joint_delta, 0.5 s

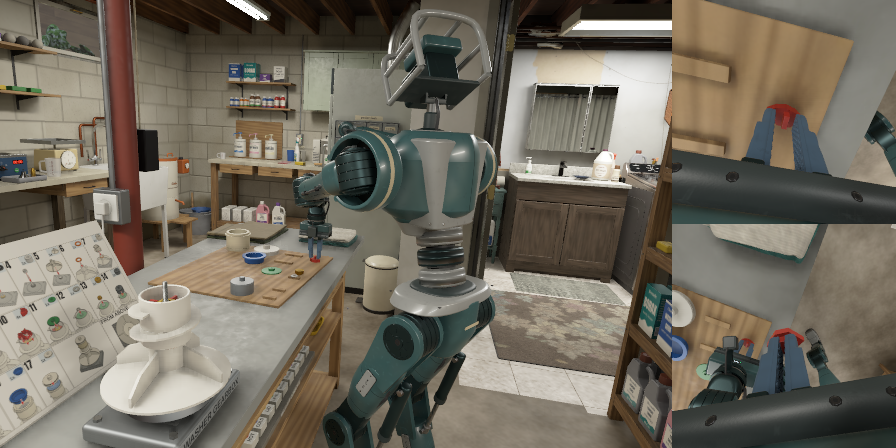R joints 95 33 -82 65 -91 101 57, 580 -241 282, 1 0 -100, -41 -91 -1, 5. L joints 72 -13 -92 34 -102 77 -11, 537 -68 36, 0 0 -100, -86 -50 0, 20. Torso joints 432. Base. Camera -626 915 507, 71 -66 -22, -67 -74 5

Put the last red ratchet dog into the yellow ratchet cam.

R500500500500500500500495 L500500500500500500500480 B500500500
